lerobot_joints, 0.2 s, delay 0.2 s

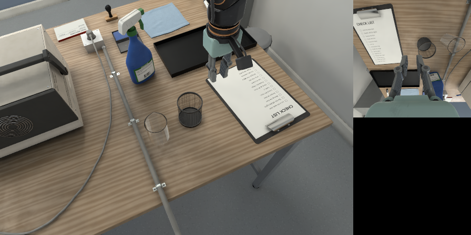R joints -22 18 82 0 -101 22, 420 169 1086, 0 1 -100, 0 -100 -1, 21. Torso joints 580. Camera 765 -69 1538, -50 16 -85, 40 91 -7
{"j1.pos": -21.7, "j2.pos": 18.3, "j3.pos": 82.5, "j4.pos": 0.5, "j5.pos": -100.5, "j6.pos": 21.8, "grip.pos": 22, "t1.pos": 580.3}

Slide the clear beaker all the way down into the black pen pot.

{"j1.pos": -10.3, "j2.pos": 11.2, "j3.pos": 86.3, "j4.pos": 0.1, "j5.pos": -97.4, "j6.pos": 10.3, "grip.pos": 22, "t1.pos": 580.3}
